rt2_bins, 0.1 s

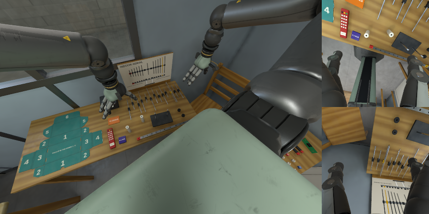R 398 -543 292, 2 2 -100, 0 100 2, 126, tips 0 -76 145, 23 100 131, 0 74 147, -23 100 131. L 480 -68 292, 0 0 -100, 0 -100 0, 126, tips 0 76 145, 23 -102 129, 0 -74 147, -23 -102 129. Base. Camera 111 -45 759, 43 -32 -84, -59 -81 0

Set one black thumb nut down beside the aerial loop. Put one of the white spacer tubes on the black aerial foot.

0 123 127 126 130 128 129 0 128 128 128 128 128 128 128 128 128 128 128 128 128 128 128 128 128 128 0 128 128 128 128 128 128 128 128 128 128 128 128 128 128 128
